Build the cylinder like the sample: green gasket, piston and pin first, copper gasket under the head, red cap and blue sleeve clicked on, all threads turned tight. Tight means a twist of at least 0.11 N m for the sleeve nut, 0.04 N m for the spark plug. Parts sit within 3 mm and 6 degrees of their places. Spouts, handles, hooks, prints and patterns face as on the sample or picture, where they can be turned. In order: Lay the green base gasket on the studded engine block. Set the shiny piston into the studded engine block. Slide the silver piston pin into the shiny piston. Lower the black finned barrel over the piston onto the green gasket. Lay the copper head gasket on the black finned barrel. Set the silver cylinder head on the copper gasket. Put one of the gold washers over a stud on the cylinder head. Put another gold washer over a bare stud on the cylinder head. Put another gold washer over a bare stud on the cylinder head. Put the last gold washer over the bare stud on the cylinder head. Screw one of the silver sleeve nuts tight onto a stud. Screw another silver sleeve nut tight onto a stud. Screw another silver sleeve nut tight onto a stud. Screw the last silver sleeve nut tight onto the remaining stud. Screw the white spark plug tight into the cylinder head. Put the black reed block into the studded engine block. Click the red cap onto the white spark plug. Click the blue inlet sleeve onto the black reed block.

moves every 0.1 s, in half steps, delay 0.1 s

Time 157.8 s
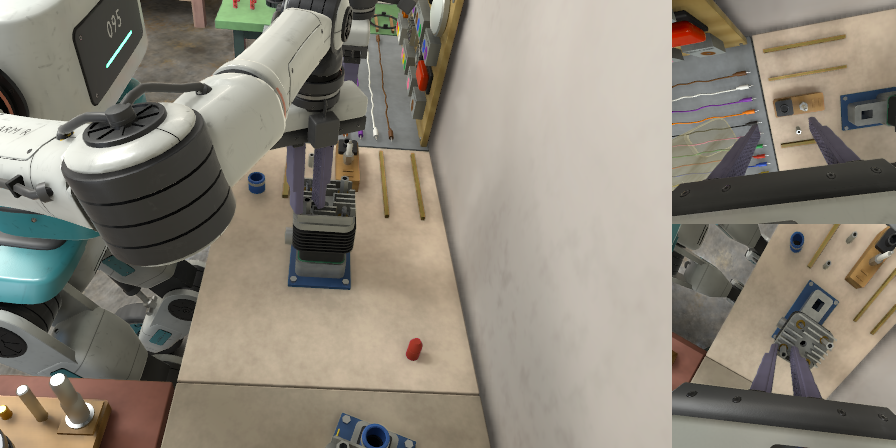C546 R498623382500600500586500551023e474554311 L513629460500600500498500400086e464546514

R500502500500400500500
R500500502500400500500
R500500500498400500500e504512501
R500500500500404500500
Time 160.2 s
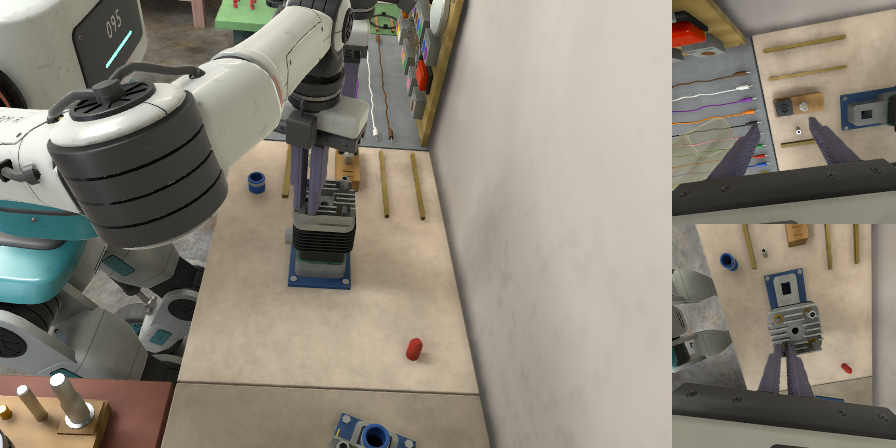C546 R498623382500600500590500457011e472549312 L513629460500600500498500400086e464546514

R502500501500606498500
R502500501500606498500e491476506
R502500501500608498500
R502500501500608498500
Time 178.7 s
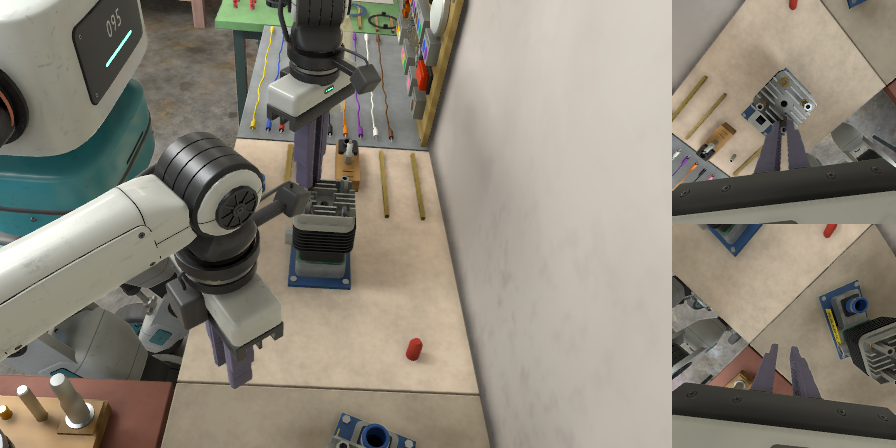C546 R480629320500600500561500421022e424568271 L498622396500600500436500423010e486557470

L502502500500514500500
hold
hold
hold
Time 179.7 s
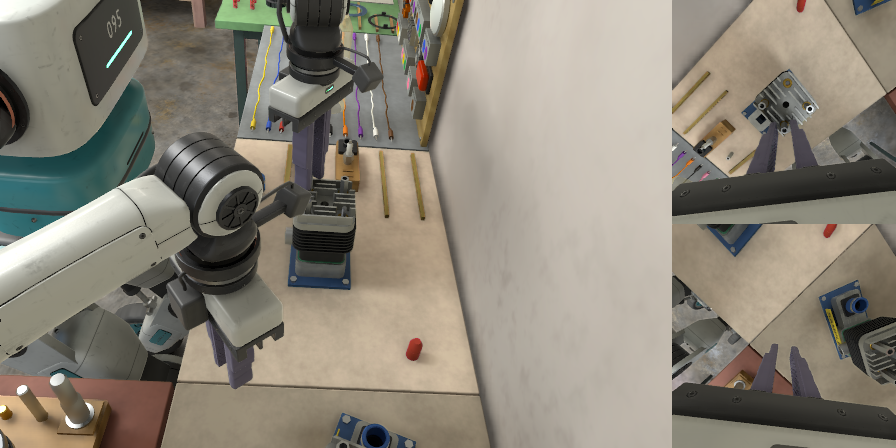C546 R480629320500600500561500421022e424568271 L498622396501600500454500411022e486555470

L500500500498400500500
L500500500498402500500e494478499
L500500500500402500500
L500500500500400500500
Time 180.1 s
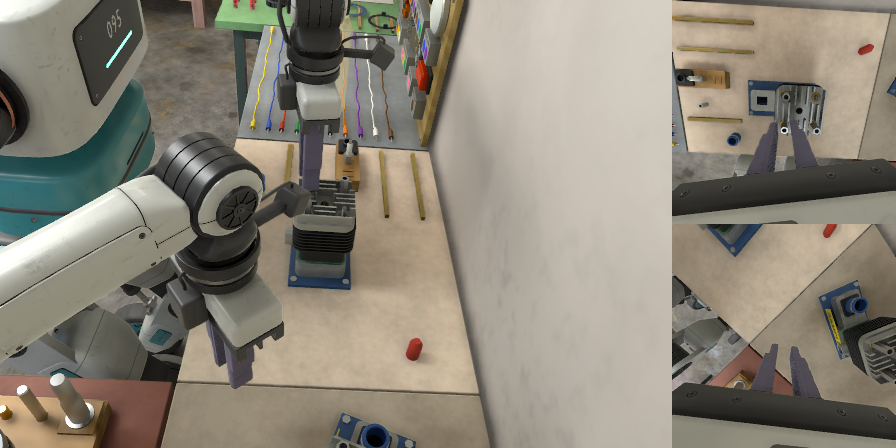C546 R480629320500600500561500421022e424568271 L498623396500600500528500404022e485552470

L500500500500400500500
L500500500500400500500
L500500500500400500500e491476496
L500500500498400500500
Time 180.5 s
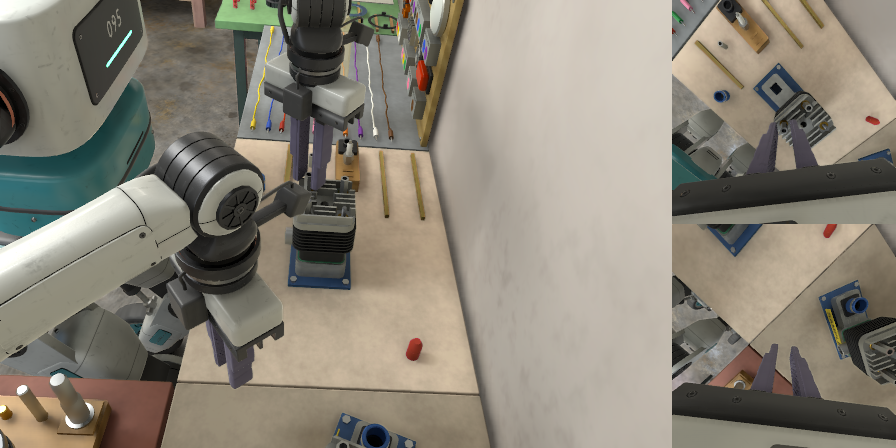C546 R480629321500600500561500421022e424568271 L498623396500600501587500451022e483548469

L500498500500402498500
L500500500500402500500
L500500498498400500500
L500500500500400500500e485472491
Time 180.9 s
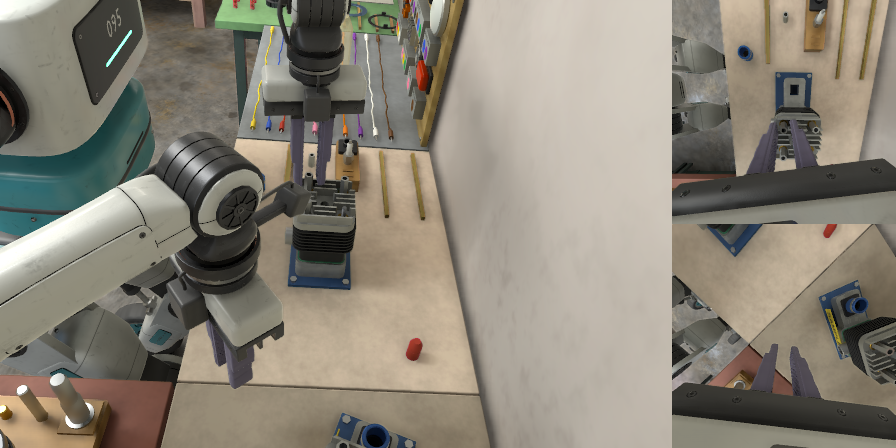C546 R480629320500600500561500421022e424567271 L498622396500600500597500525022e481543468

L498500500500400500500
L500500500500400500500
L500500500500402500500
L500500500500402500500
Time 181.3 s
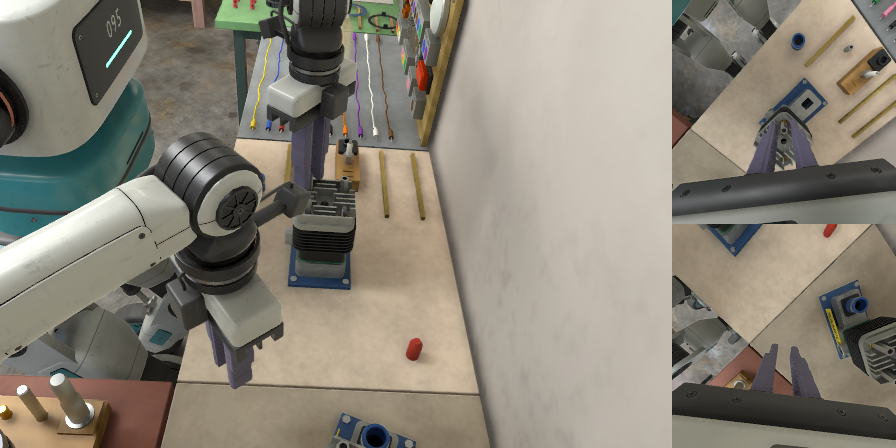C546 R480629320500600500561500421022e424568271 L498623396500600500552500586022e478537466

L500498500500400500500
L500500500500400500500e477468483
L500500500500400500500
L500500500500400500500
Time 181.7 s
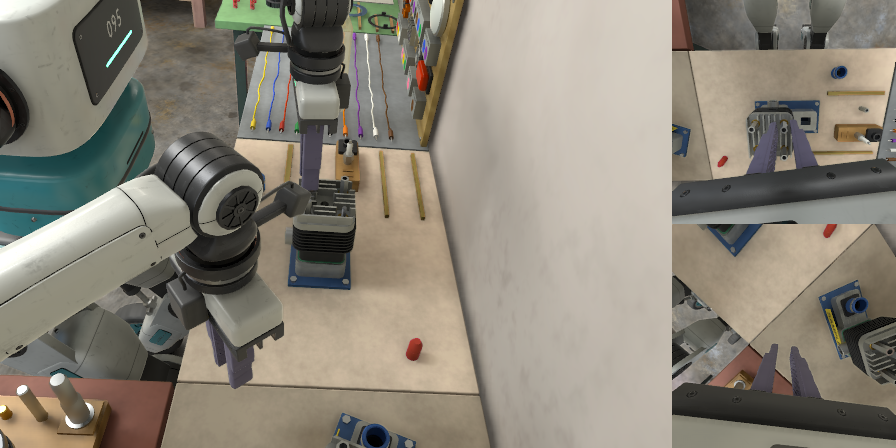C546 R480629320500600500561500421022e424568271 L498623396500600500477500597022e474531463

L500500500500402500500
L500500500500404500500
L500500500500420500500
L498500500500442500478
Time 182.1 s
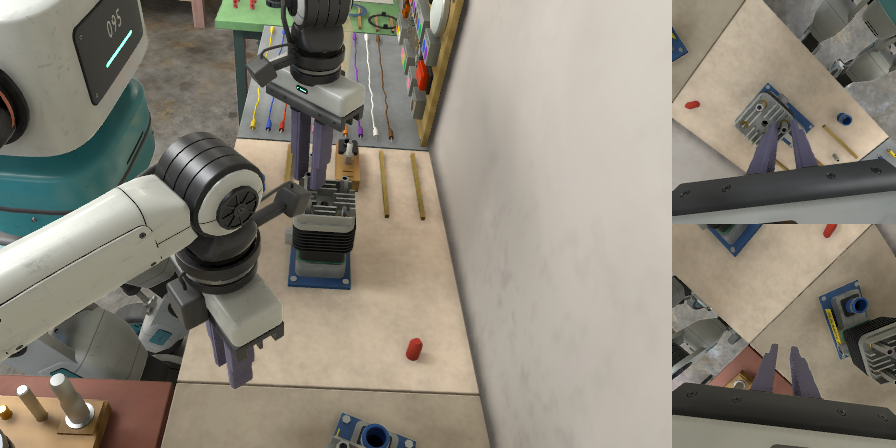C546 R480629320500600500561500421022e424568271 L498622396500600500416500555022e469526459

L498500500500466500500
L500500500502486500500
L500500500500498500500
L500500500500512500500
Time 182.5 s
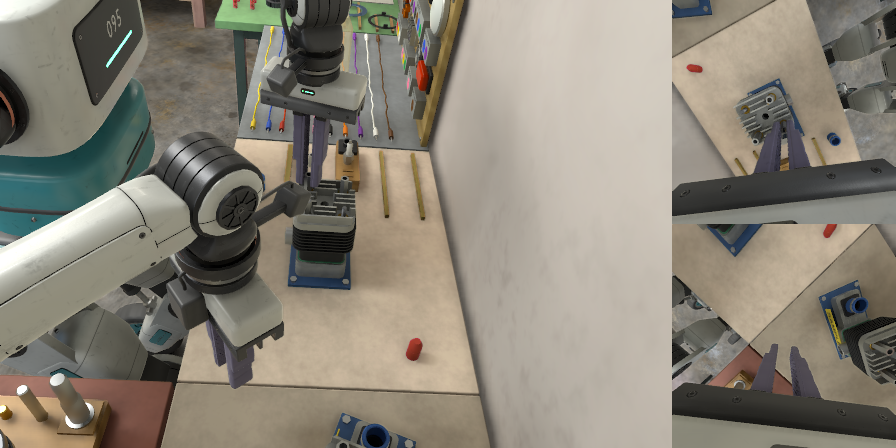C546 R480629320500600500561500421022e424568271 L498622396500600500404500528010e467524456

L500500500500550500500
L500500500500588500500
L500500500500602500500
L500500500500604500500
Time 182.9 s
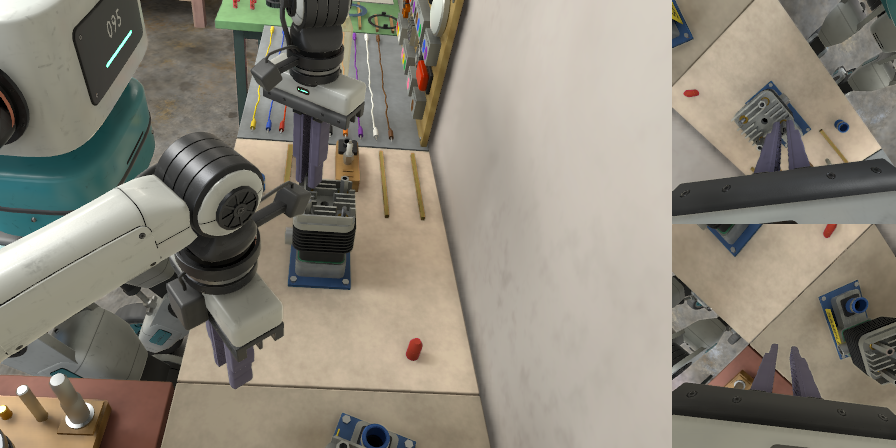C546 R480629320500600500561500421022e424568271 L498622396500600500420500561010e470526459

L500500500500606500500
L500500500500606500500
L500500500500606500500e517524512
L500500500500606500500
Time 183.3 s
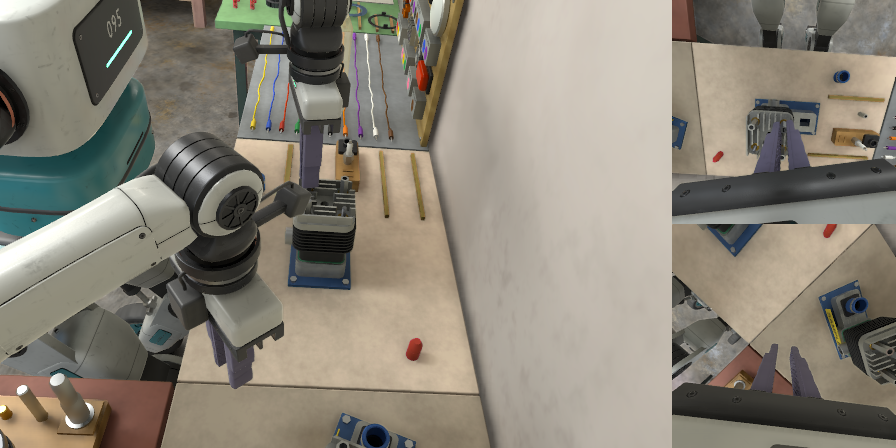C546 R480629320500600500561500421022e424568271 L498623396500600500489500599010e475533464

L500500500500606500500
L500500500500606500500
L500500500500606500500
L500500500502606500500
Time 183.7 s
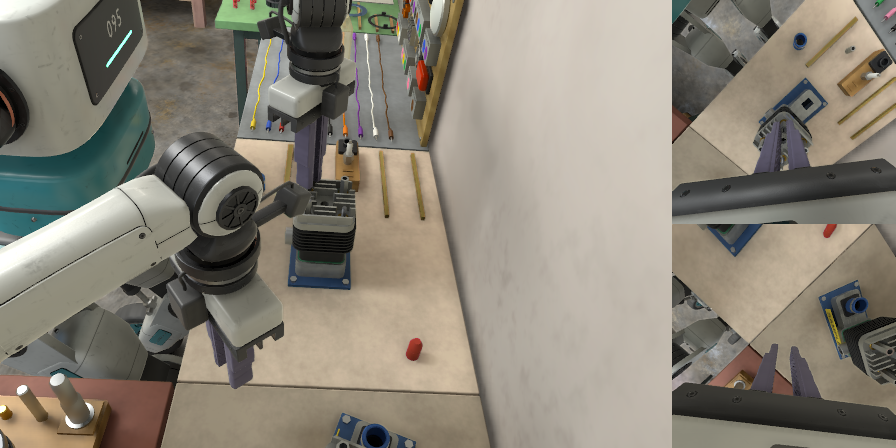C546 R480629320500600500561500421022e424568271 L498623395500600500565500576010e479539467

L500500500502604500500
L500500500500604500500e508518506
L500500502500606500500
L500500502500606500500
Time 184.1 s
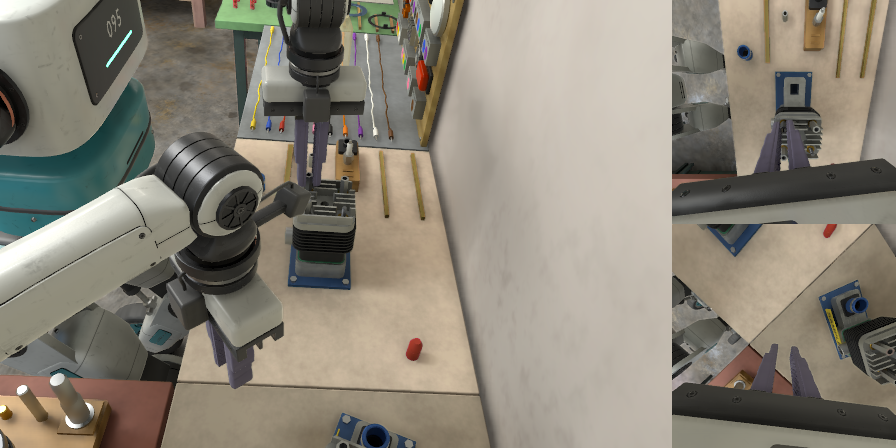C546 R480629320500600500561500421022e424568271 L498623395500600500600500505010e482544468

L500500500500606500500
L500500500500606500500
L500500500500606500500
L502500501502606500500e504514501
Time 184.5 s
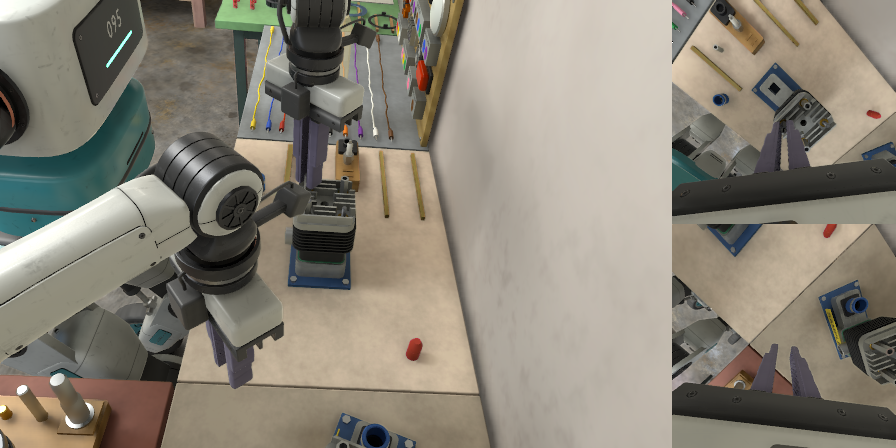C546 R480629320500600500561500421022e424568271 L498623395500600500571500430010e484550469

L502500500502606500500
L502500500500606500500
L502498500500606500500
L502498500500606500500
